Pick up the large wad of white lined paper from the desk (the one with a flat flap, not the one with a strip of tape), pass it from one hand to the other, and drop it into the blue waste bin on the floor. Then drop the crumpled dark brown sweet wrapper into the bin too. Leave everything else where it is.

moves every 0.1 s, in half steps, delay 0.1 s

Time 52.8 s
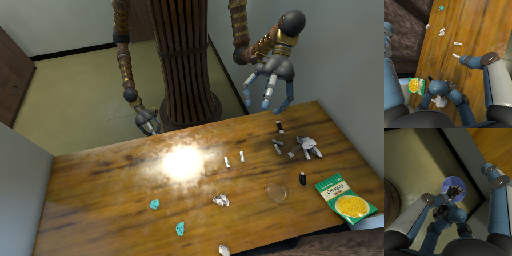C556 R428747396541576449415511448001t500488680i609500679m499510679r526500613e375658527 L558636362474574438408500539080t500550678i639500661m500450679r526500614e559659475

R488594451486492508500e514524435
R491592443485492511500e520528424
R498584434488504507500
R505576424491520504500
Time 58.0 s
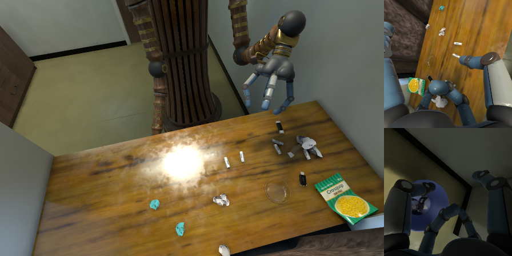C556 R435787340507568427400500491098t500441679i573500682m500558679r488500664e441666466 L558636362474574438408500539080t500550678i639500661m500450679r526500614e559659475

R495494535t500483500i504500497m500519500r438500516
R496496532t500485500i510500499m500516500r465500502
R498496531
R497496529
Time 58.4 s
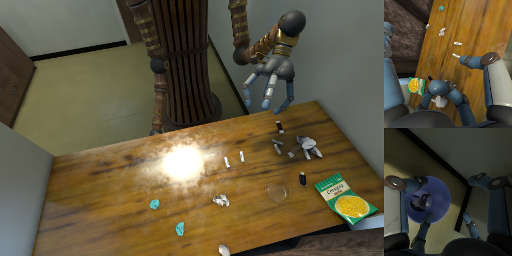C556 R434787347507568427400500491137t500421679i578500679m500578679r423500679e440669475 L558636362474574438408500539080t500550678i639500661m500450679r526500614e559659475

R499494529
R497494529
R497494529
R497496529e511502526
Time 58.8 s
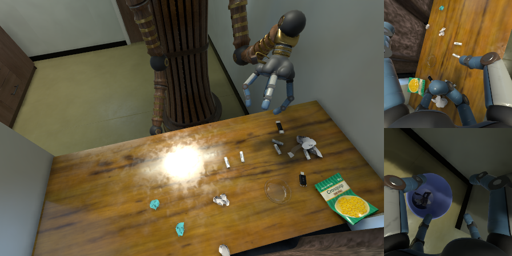C556 R434786353507568427400500491139t500420679i579500679m500579679r421500679e439670483 L558636362474574438408500539080t500550678i639500661m500450679r526500614e559659475

R498496531e519500525
R498496531e523498523
R498496531e524496520
R496498532e525494518
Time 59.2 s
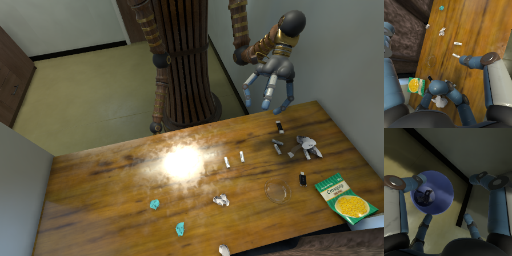C556 R433786360507568427400501491139t500420679i579500679m500579679r421500679e443670489 L558636362474574438408500539080t500550678i639500661m500450679r526500614e559659475

R496496541e532494525
R495496556e548490532
R497496549e542490523
R497498523e520494507
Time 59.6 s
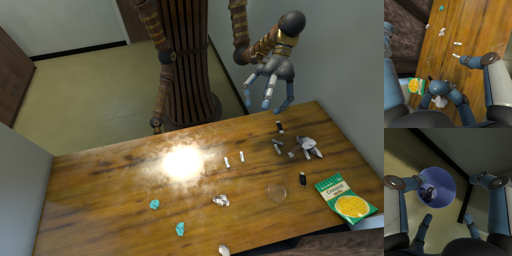C556 R432785370507568427400501491139t500420679i579500679m500579679r421500679e451668496 L558636362474574438408500539080t500550678i639500661m500450679r526500614e559659475

hold
R500500500
hold
hold
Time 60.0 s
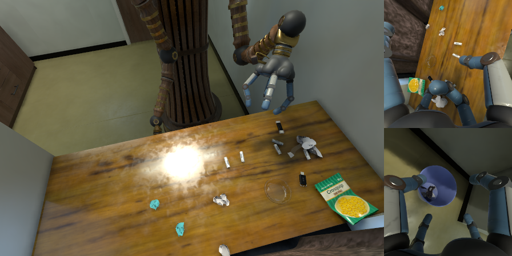C556 R432785370507568427400500491139t500420679i579500679m500579679r421500679e452668496 L558636362474574438408500539080t500550678i639500661m500450679r526500614e559659475

hold
R500500500
hold
R498500501
hold
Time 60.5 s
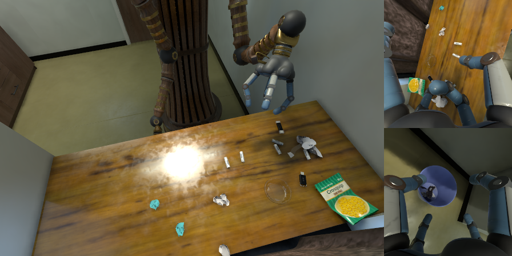C556 R432785370507568427400500491139t500420679i579500679m500579679r421500679e452668496 L558636362474574438408500539080t500550678i639500661m500450679r526500614e559659475

hold
hold
hold
hold
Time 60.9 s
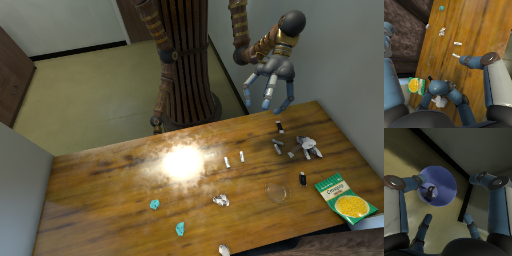C556 R432785370507568427400500491139t500420679i579500679m500579679r421500679e452668495 L558636362474574438408500539080t500550678i639500661m500450679r526500614e559659475

hold
hold
hold
hold
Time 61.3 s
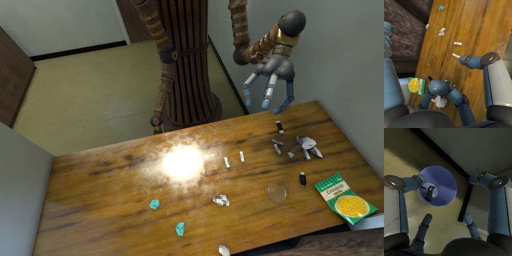C556 R432785370507568427400500491139t500420679i579500679m500579679r421500679e452668495 L558636362474574438408500539080t500550678i639500661m500450679r526500614e559659475

done
